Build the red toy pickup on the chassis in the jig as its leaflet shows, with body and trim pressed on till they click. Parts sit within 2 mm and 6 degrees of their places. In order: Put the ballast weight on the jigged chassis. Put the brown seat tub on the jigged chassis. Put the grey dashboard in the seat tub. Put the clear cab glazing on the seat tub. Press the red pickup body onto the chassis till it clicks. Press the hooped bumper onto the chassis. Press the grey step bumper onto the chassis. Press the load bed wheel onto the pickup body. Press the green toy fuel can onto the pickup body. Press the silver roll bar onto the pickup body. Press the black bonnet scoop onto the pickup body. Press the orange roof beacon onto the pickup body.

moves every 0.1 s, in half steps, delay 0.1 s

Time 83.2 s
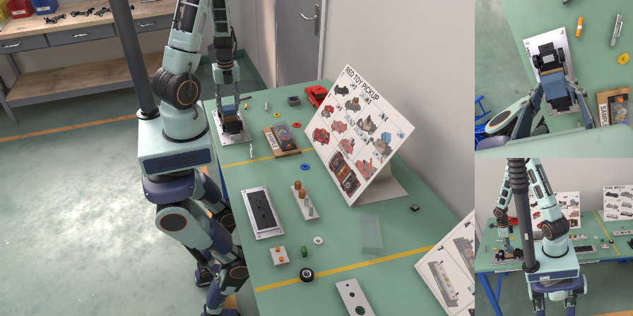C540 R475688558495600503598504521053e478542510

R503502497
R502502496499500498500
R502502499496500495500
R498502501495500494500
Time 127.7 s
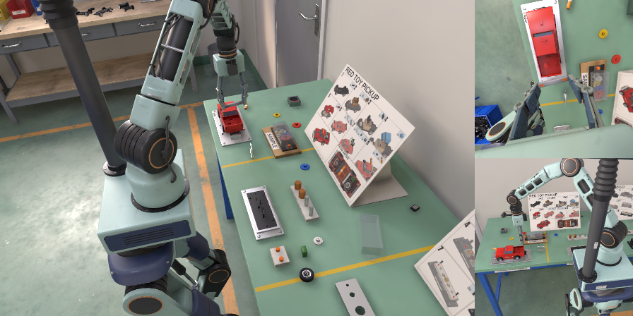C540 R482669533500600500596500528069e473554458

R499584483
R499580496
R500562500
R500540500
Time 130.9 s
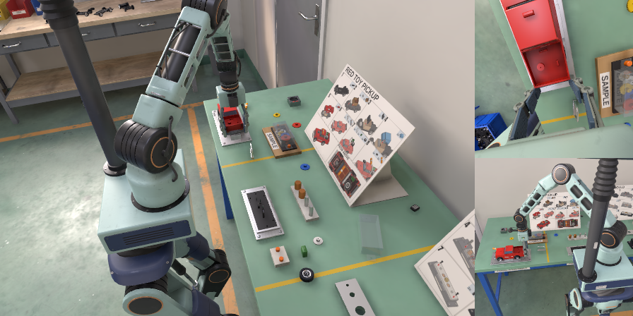C540 R481697530500600500598500521069e476564468

hold
hold
R500502500500500500510
hold
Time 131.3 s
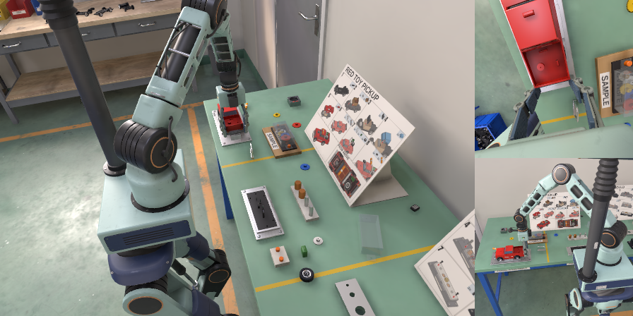C540 R481697530500600500598500521069e476564468

R500500500
hold
hold
hold
R500488500
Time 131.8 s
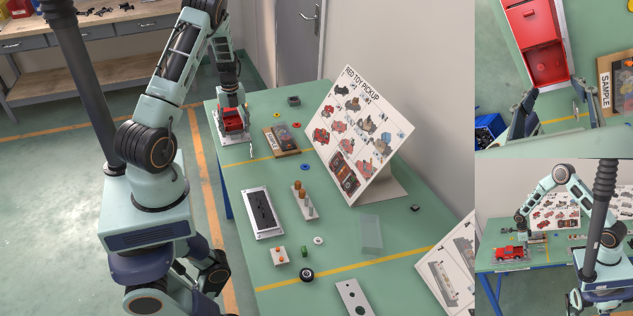C540 R481697530500600500598500521079e476564468

R500474500
R500450500
R501432494
R509426470499502498500
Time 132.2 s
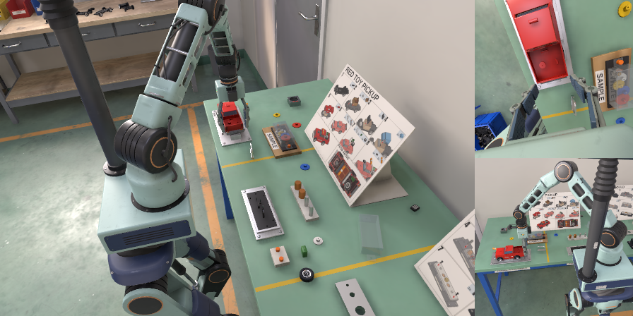C540 R481689530500600500598500521079e476561465

R517432439497504500500
R527458410498510501500
R534486390500516503496
R534502384498524501500
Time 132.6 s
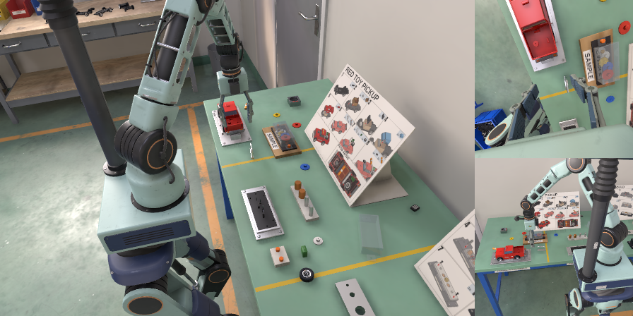C540 R487677511500600500599500514079e473547448

R534504384498532501492
R534506384500538500500
R533506383500544500495
R533504383497546500500
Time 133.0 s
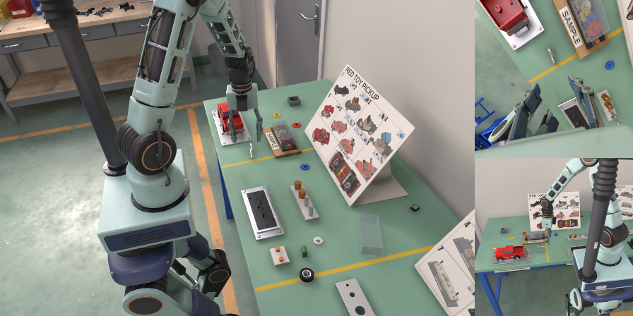C540 R494678489500600501600500490069e472542438

R534504384497548500495
R534506384498548501500
R534506384498546501496
R534504384497546500500
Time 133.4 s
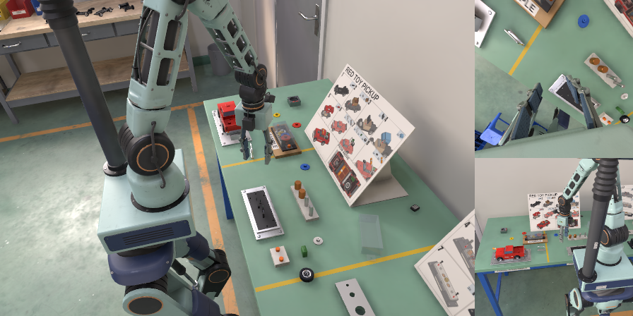C540 R502679463500600501590501455059e469537427

R533504385497546500500
R533504385500548500500
R534504384498548501500
R534506384497546500500
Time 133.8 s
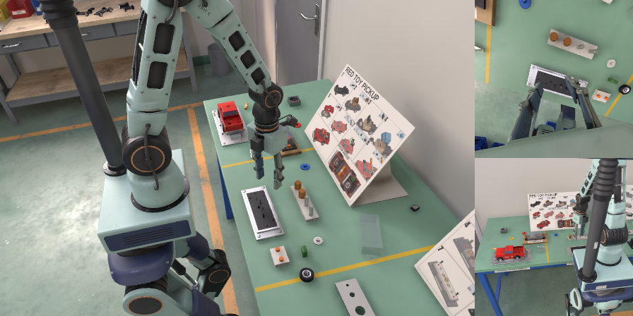C540 R512680434499600501564501423056e470536415

R534506387497546500497
R533506385497546500500
R534504384497544500500
R537504384497538500500
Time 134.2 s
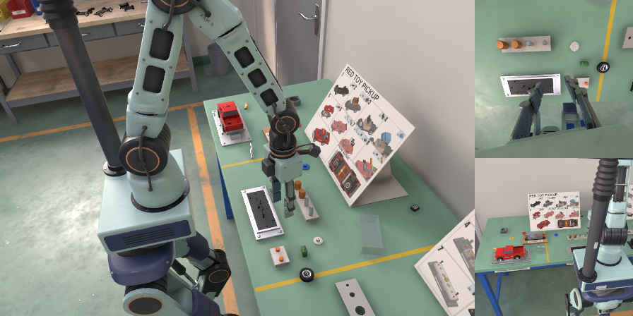C540 R520682409499600501534501406053e474537408

R536506386497530500500
R536512386497522500500
R532518391499516498500
R524532416499510498500
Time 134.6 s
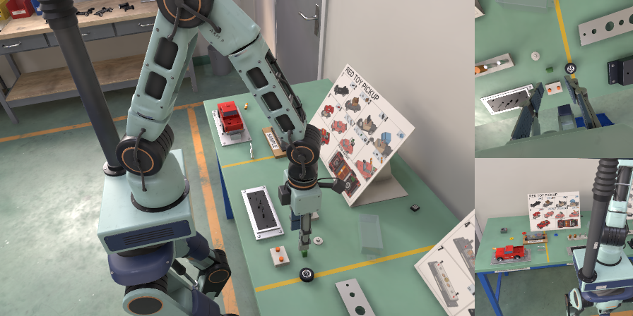C540 R527684387499600501517501401053e479540401

R516544443
R508542472
R504530492497500500500
R501512502
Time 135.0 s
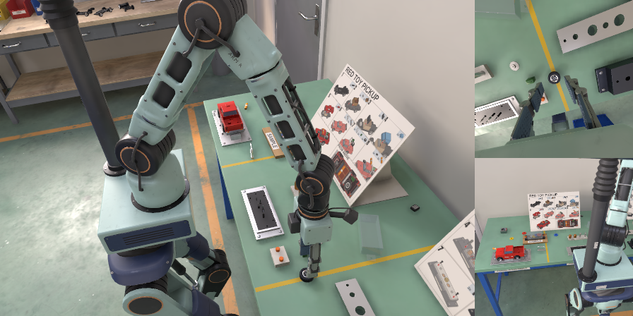C540 R530692376499600501514501401053e488546393

hold
hold
hold
hold
R500510500
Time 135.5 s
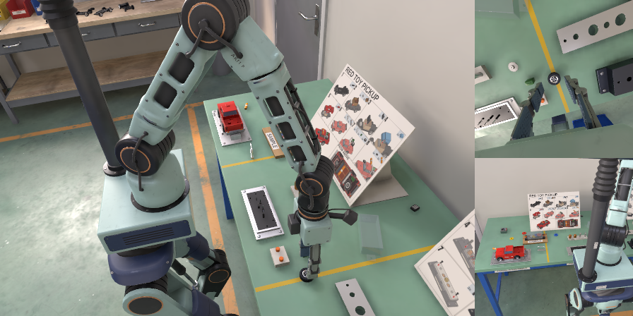C540 R530693376499600500514500401053e490547393

R497520500
R497532500
R497540500
R499536498
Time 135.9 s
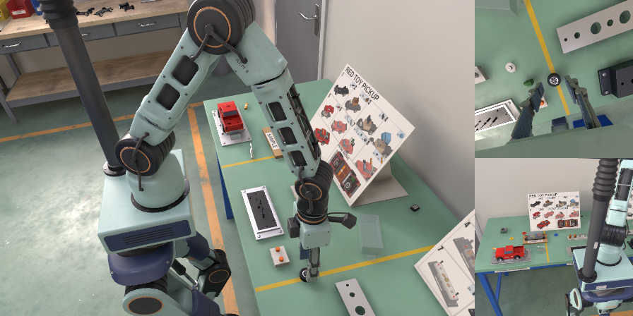C540 R530697376499600500514500401053e493549392

R500524500
R500510500
hold
hold
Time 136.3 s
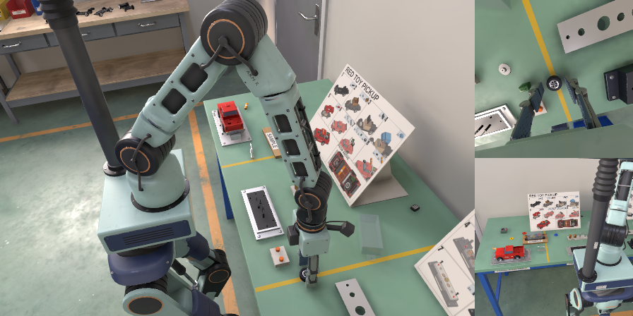C540 R530703376499600500514500401053e496553390

R500500500500500500460
R500500500500500500460
R500500500500500500460
R500500500500500500460
